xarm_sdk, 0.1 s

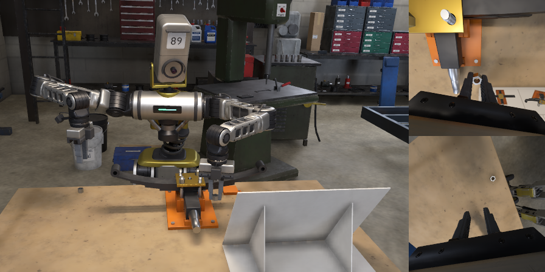R 384 -285 182, 0 0 -100, -99 16 0, 30. L 533 184 119, 1 0 -100, 13 99 0, 18. Base. Camera 1661 92 720, -94 4 -33, 3 100 3
right.set_servo_cartesian([384.0, -284.8, 182.4, -179.9, -0.1, -99.1])
right.set_gripper_position(234)
left.set_servo_cartesian([532.5, 183.7, 119.3, 179.8, 0.4, 172.7])
left.set_gripper_position(140)
base.move(0.0, 0.0, 0.0)

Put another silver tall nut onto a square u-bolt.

right.set_servo_cartesian([383.9, -284.8, 182.5, -179.9, -0.1, -99.1])
left.set_servo_cartesian([513.6, 144.7, 146.3, 180.1, 0.0, 190.7])
left.set_gripper_position(0)
base.move(0.1, 0.1, 0.0)
